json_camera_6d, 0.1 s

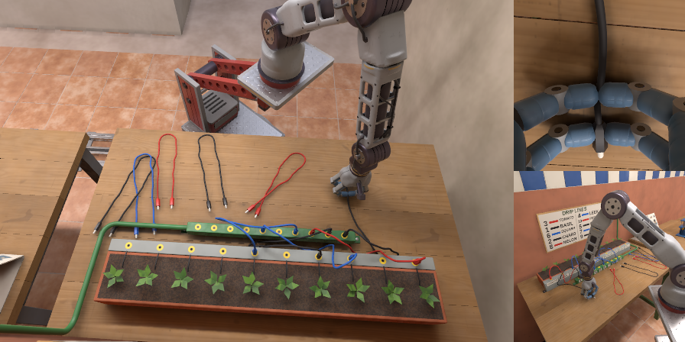R 306 67 1047, -1 49 87, -100 4 -3, 0, tips 18 -8 129, 18 7 129, -18 11 128, -18 -11 128. Base. Camera 939, 1 -49 -87
{"arm": {"position": [0.306, 0.067, 1.047], "rotation": [0.048, 0.873, -0.485, -0.999, 0.036, -0.034], "gripper": 0.000, "thumb": [0.018, -0.008, 0.129], "index": [0.018, 0.007, 0.129], "middle": [-0.018, 0.011, 0.128], "ring": [-0.018, -0.011, 0.128]}, "base": [0.000, 0.000, 0.000]}

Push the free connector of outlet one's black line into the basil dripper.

{"arm": {"position": [0.306, 0.060, 1.033], "rotation": [0.048, 0.874, -0.484, -0.999, 0.035, -0.034], "gripper": 0.000, "thumb": [0.018, 0.006, 0.120], "index": [0.018, -0.015, 0.113], "middle": [-0.018, -0.010, 0.115], "ring": [-0.018, 0.010, 0.115]}, "base": [0.000, 0.000, 0.000]}
